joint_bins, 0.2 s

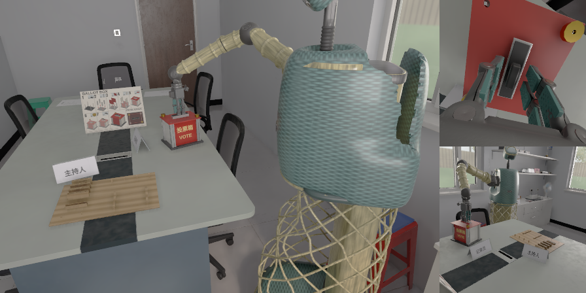R joints 123 47 25 76 -56 -62 -36, 825 -573 208, -1 -2 -100, -69 72 0, 40. Torso joints 680. Base. Camera 140 1120 780, 23 -88 -41, -97 -24 -3

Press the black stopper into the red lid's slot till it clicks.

128 128 128 128 128 128 128 92 128 128 128 128
